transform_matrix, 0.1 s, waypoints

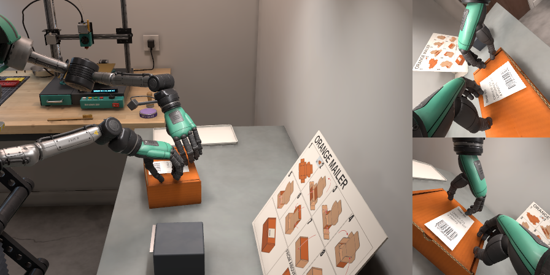R 590 -65 950, 24 10 -97, 90 36 26, 22, tips 15 29 124, 21 66 126, 4 66 125, -12 67 121, -27 69 110. L 625 57 952, 21 15 -97, -38 92 6, 56, tips 15 -11 125, 21 -82 126, 4 -82 125, -13 -83 121, -28 -85 109. Base. Camera 740 -1181 1571, -3 91 -41, 100 4 -1
right matrix: -0.373 0.896 0.242 0.590 0.928 0.359 0.099 -0.065 0.002 0.261 -0.965 0.950; gripper: 0.022; thumb: 0.015 0.029 0.124; index: 0.021 0.066 0.126; middle: 0.004 0.066 0.125; ring: -0.012 0.067 0.121; little: -0.027 0.069 0.110
left matrix: -0.903 -0.377 0.207 0.625 -0.352 0.924 0.148 0.057 -0.247 0.061 -0.967 0.952; gripper: 0.056; thumb: 0.015 -0.011 0.125; index: 0.021 -0.082 0.126; middle: 0.004 -0.082 0.125; ring: -0.013 -0.083 0.121; little: -0.028 -0.085 0.109
base: 0.000 0.000 0.000

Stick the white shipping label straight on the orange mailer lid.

right matrix: -0.369 0.898 0.238 0.592 0.930 0.356 0.097 -0.065 0.003 0.258 -0.966 0.944; gripper: 0.023; thumb: 0.015 0.026 0.124; index: 0.021 0.067 0.125; ring: -0.013 0.067 0.121
left matrix: -0.902 -0.387 0.190 0.611 -0.360 0.919 0.161 0.054 -0.237 0.077 -0.969 0.952; gripper: 0.059; index: 0.023 -0.090 0.126; ring: -0.013 -0.082 0.121
